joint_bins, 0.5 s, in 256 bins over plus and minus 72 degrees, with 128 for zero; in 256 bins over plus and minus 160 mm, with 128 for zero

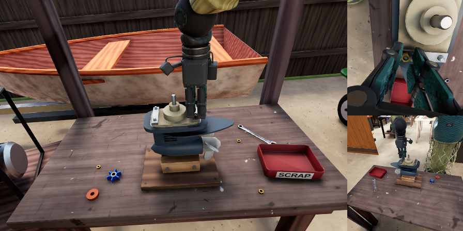R joints 132 41 29 113 -69 -53 -42, 681 -284 265, 0 0 -100, 100 -1 0, 18. Torso joints 704. Base. Camera 236 -331 553, 80 20 -56, 20 -98 -7

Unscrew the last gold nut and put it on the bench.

135 115 113 128 142 142 225 42 128 128 128 128
